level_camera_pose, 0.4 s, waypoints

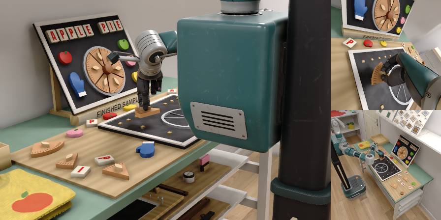R -69 391 1276, 0 100 3, -11 -3 99, 7, tips 15 35 124, 25 56 125, 6 57 125, -10 43 56, -22 42 51. Base. Camera 480, -1 30 95, 100 2 0
R483598569500600503489497599007t500500500i500500500m500500500r500500500l500500500 B500500500

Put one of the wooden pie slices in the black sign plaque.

R494598579502600503538497592000t502518493i497490496m500492496r500500501l501499501 B500499500
